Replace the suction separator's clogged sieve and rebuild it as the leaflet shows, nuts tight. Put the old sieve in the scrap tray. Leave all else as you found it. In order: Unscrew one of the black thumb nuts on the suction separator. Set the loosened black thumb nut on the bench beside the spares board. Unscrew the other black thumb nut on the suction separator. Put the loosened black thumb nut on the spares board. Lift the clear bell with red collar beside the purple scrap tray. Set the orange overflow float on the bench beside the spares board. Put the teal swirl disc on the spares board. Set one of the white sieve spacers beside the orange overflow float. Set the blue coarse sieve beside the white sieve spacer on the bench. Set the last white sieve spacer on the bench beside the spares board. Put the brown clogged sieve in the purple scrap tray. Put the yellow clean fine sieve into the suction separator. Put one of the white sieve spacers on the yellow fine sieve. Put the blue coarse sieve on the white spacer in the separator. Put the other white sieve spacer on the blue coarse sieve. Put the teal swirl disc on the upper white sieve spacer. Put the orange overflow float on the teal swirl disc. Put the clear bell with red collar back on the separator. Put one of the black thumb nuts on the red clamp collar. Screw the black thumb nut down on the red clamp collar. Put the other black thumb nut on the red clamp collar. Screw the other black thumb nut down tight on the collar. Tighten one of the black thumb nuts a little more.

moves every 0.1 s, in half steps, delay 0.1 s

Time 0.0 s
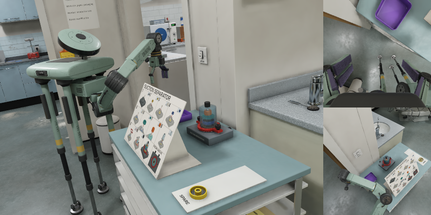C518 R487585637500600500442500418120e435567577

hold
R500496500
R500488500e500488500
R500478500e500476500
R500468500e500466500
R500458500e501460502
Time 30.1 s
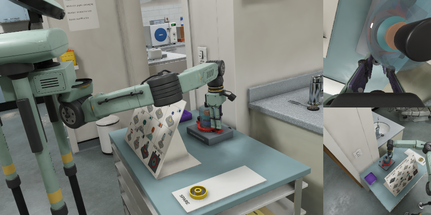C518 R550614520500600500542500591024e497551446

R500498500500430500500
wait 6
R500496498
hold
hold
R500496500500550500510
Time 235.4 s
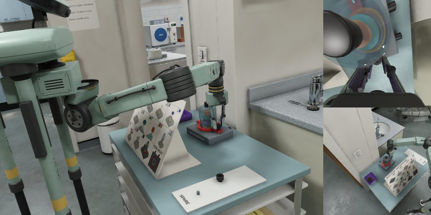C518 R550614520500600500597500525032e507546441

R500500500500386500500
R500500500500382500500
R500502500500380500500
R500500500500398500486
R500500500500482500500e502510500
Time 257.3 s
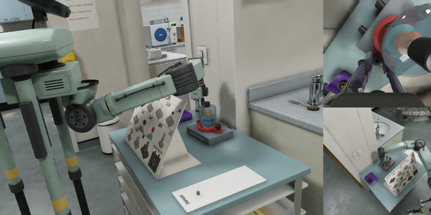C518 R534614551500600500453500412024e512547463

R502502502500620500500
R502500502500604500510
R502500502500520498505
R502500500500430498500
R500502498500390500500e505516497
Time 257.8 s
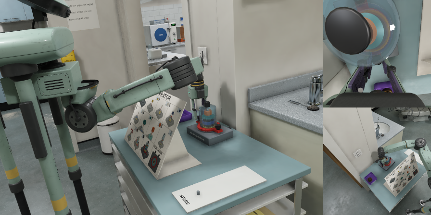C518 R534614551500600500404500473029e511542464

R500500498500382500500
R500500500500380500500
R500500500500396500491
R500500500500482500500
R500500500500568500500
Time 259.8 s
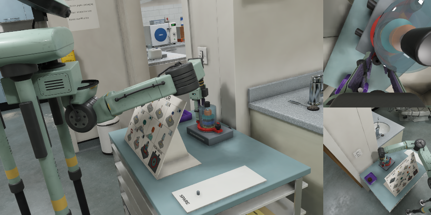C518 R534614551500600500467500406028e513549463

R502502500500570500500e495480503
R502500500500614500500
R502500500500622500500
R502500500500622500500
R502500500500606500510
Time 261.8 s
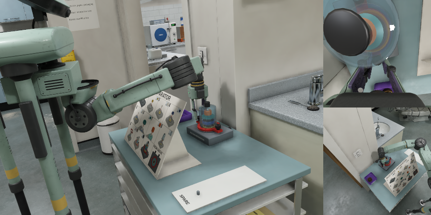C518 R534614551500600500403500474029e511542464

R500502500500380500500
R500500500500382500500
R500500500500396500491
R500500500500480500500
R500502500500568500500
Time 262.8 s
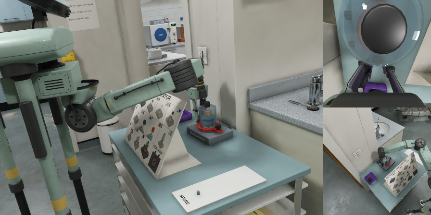C518 R534614551500600500408500460024e512544464

R502500500500432500500
R500500498500388500500
R500500500500380498500
R500500500500380500500
R500500500500396500491
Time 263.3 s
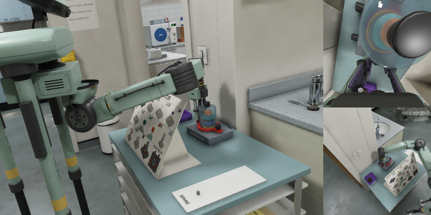C518 R534614551500600500448500415029e513548463

R500502500500482500500e498496500
R500500500500568500500
R500500500500610500500
R500500500500618500500
R500500500500618500500
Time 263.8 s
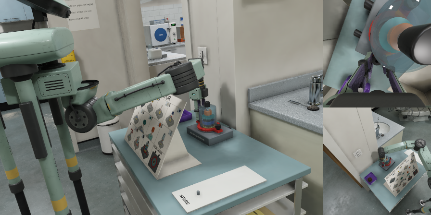C518 R534614551500600500434500425024e512546463

R500500500500614500500
R500500500498570500500
hold
hold
R500500500500500500500
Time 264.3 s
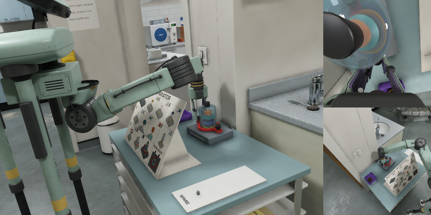C518 R534614551500600500400500490024e511542464

R500500500500492500510
R500500500500450500505
R500500500500406500500
R500500500500384500500
R500500500500380500500
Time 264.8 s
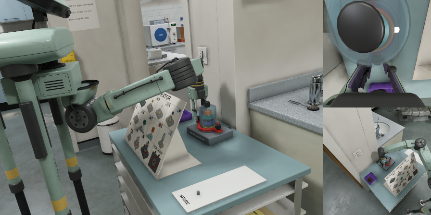C518 R534614551500600500410500456029e511544464

R500500500500382500500
R500500500500398500491
R500500500500480500500
R502500500500568500500
R502500500500612500500
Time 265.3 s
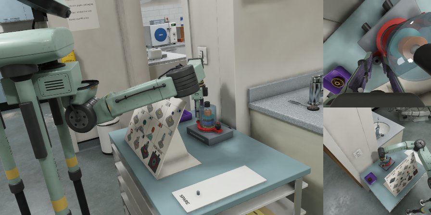C518 R534614551500600500470500404024e513549463

R500500502500620500500
R502500502500620500500e493470507
R502500500500602500510
R502500500500522500505
R500500500500432500500
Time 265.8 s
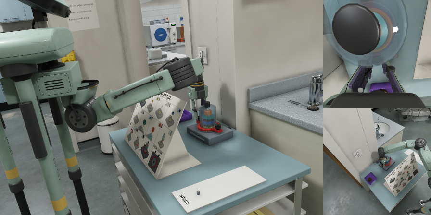C518 R534614551500600500403500477025e511542464

R500500500500388500500
R500500500500380500500
R500500500500380500500
R500502500500396500491
R500502500500480500500
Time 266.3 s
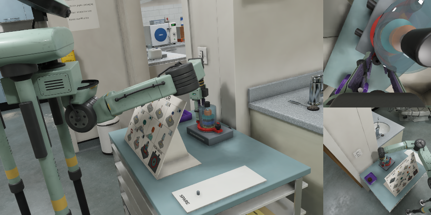C518 R534614551500600500457500410029e512548463

R500500500500568500500
R500500502500610500500
R500500502500618500500
R500500502500620500500
R500500502500604500510
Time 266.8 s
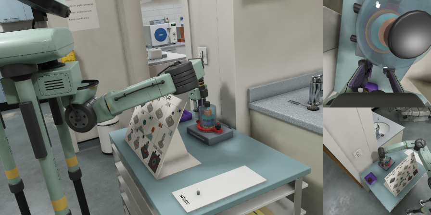C518 R534614551500600500420500441024e512546463

R500500502500522500505
R502500500500432500500
R500500498500388500500
R500500498500382500500
R500500500500382500500e504514501
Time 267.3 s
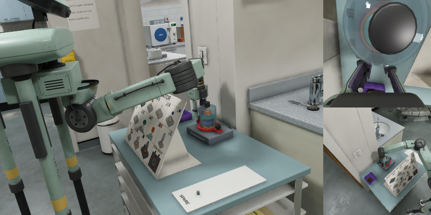C518 R534614551500600500423500436029e512546463

R500500500500396500491
R500500500500478500500
R500502500500570500500
R500500500498612500500
R500500500498618500500
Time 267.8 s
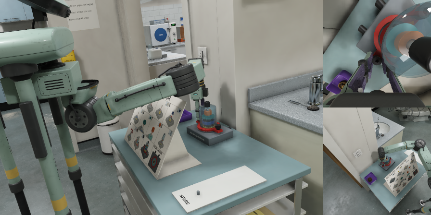C518 R534614551500600500443500418024e512546463

R500500500500620500500
R500500500500600500510
R500500500500520500505
R500500498500432500500
R500500498500390500500
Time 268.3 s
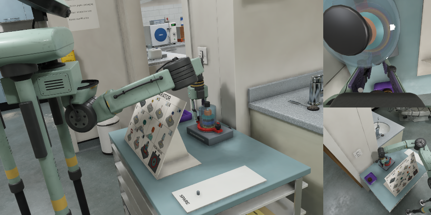C518 R534614551500600500404500473030e511543464

R500500500500382498500
R500502502500380500500
R500500500500398500491
R500500500500480500500
R502500500500570500500
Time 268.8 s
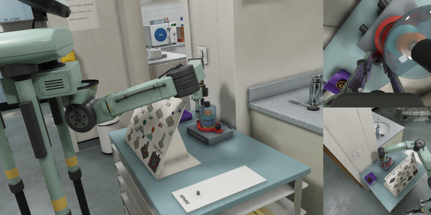C518 R534614551500600500476500403025e513549463

R502500500500612500500
R502500500500618500500
R502500500500622500500e493470507
R502500500498612500500
R502500500498570500500
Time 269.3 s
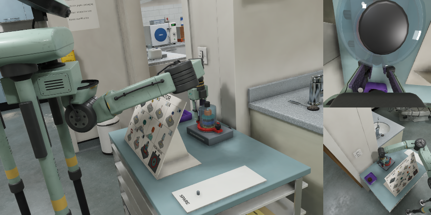C518 R534614551500600501408500461024e512544463

hold
hold
hold
R502500500500450500510
R502500500500400500505
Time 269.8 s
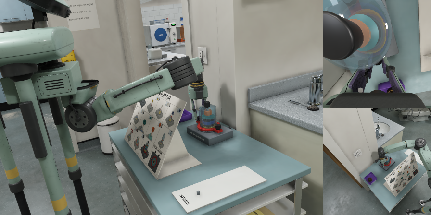C518 R534614551500600500401500486024e511543464

R500500498500382500500
R498500498500380500500
R498500500500380500500
R500500502500400500491
R500500500500480500500
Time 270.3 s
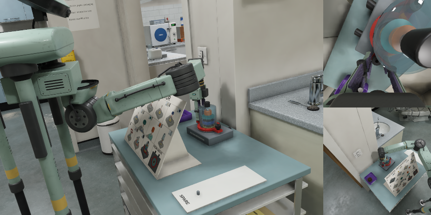C518 R534614551500600500457500410029e513548463

R500500500500570500500
R500500500500612500500
R500500502500620500500
R500500502500618500500
R500500500500602500510
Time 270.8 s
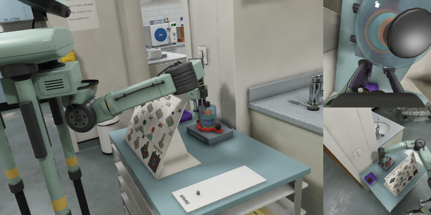C518 R534614551500600500419500442024e512546463

R500500500500518500505
R502500500500430500500
R502500500500390500500
R500500500500382500500
R500500500500380498500
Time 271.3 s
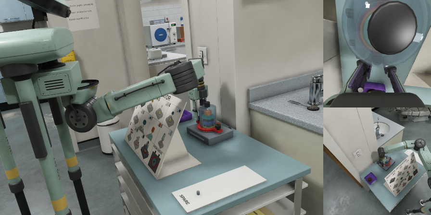C518 R534614551500600500422500437029e512546463

R500500500500396500491
R500500500500482500500
R500500500500570500500e495480503
R498500500500610500500
R500500500500616500500
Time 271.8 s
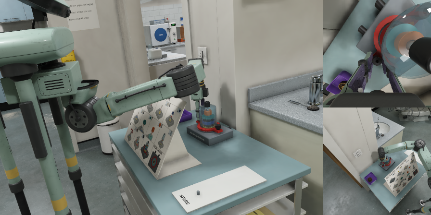C518 R534614551500600500452500412024e513548463

R500500500500620500500
R500500500500604500510
R500500502500518500505
R500500502500430500500
R500500500500390500500
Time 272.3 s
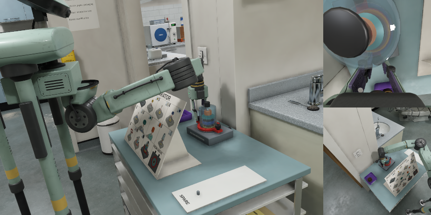C518 R534614551500600500404500473027e511543464

R500500498500382500500
R500500498500380500500
R500500500500398500491
R500502500500480500500
R500500500498568500500
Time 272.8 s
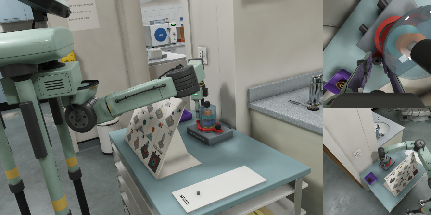C518 R534614551500600500475500403024e513549463

R500500502498610500500
R500500500500618500500
R502500500500620500500
R502500500500606500510
R502500500500520498505
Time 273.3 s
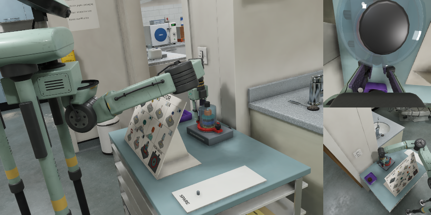C518 R534614551500600500408500460024e512545464

R500500500500432498500
R498500500500388500500
R500500500500382500500
R500500500500380500500
R500500500498400500491
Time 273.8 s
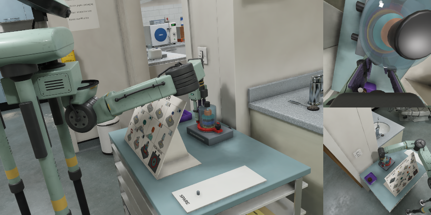C518 R534614551500600501439501421029e512548463

R500500500498480500500e500498502
R500500500500568500500
R500500502500612500500
R500500502500620500500
R500500502500620500500
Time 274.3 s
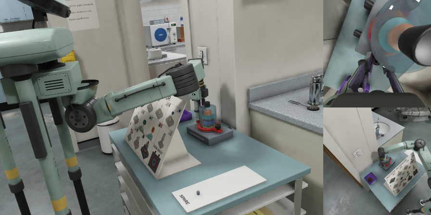C518 R534614551500600500435500424024e512547463

R502500500500610500500
R502500500500568500500
hold
hold
hold
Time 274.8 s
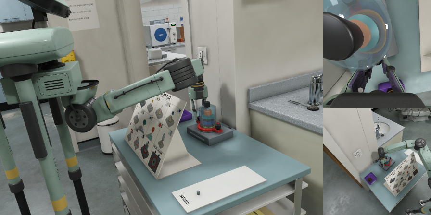C518 R534615551500600500400500490024e511543464

R500500500500450500510
R500500500500400500505
R500500500500380500500
R500500500500380500500e504516499
R500500500500382500500
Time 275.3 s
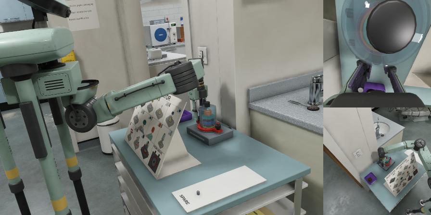C518 R534614551500600500423500437029e512547463

R500500500500398500491
R500502500500482500500
R500500500500568500500
R500500500500612500500
R500500500500618500500
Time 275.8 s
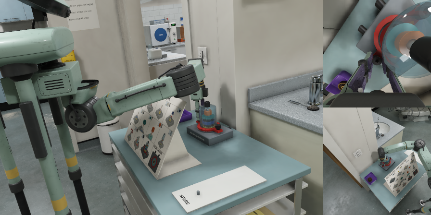C518 R534615551500600500452500412024e513548463

R500500500500620500500
R500500500500612500500
R500500500500570500500
hold
R500500500500504500500
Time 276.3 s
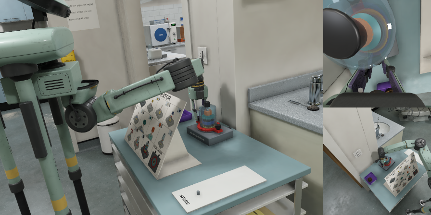C518 R534615551500600500400500490024e511543464

hold
hold
R500500500500450500510
R500500500500400500505
R500500498500380500500
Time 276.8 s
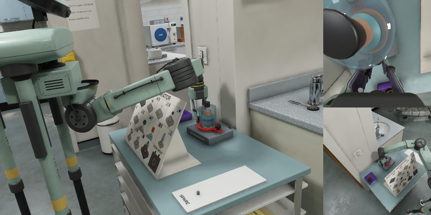C518 R534615551500600500403500477025e512544464

R500500500500380500500
R500500500500380500500
R500500500500396500486
R500500500500480500500
R500500500500568500500
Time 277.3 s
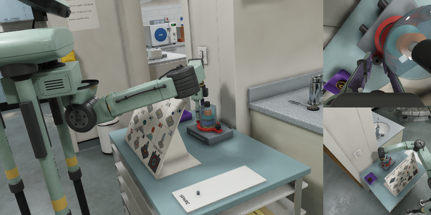C518 R534615551500600500474500404026e513550463

R500500502500612500500e493470505
R500500502500622500500
R500500500500618500500
R500500500500610500500
R500498500500570500500
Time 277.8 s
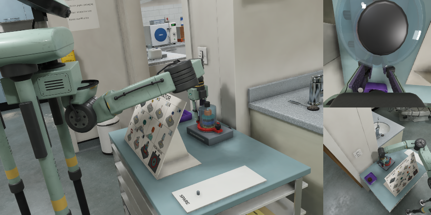C518 R534615551500600500408500461023e512544463

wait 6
R502496500
hold
hold
R500500500
hold
hold
hold
R500498500500450500510
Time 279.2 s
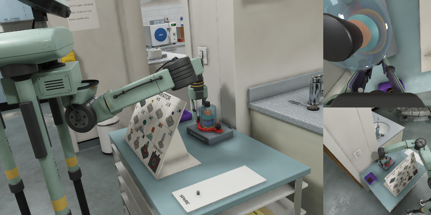C518 R534615551500600500400500490023e511542464

R502496500500402500506
R502498500500384500500
R500500500500382500500
R500502500500380500500
R500500500500396500486
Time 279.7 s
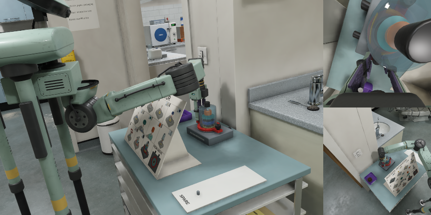C518 R534614551500600500447500415029e512547463

R500500500500480500500
R500500500498570500500
R500500500498612500500
R500500500500618500500
R500500500500618500500
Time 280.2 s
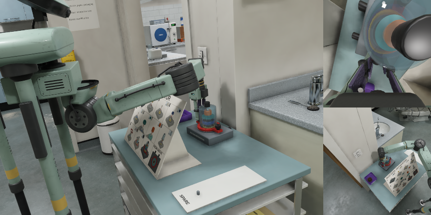C518 R534614551500600500419500441024e512546463

R500500500500612500500
R500500500500570500500
R500500500500526500500
hold
hold
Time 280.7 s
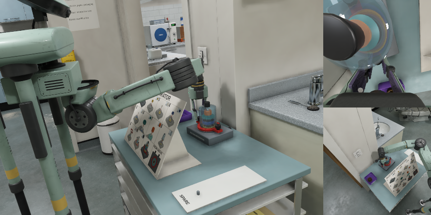C518 R534614551500600500400500490023e511543464

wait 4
R500502500
hold
hold
R500502500500450500510
R500502500500400500506
R500500500500382500500
R500500500500382500500
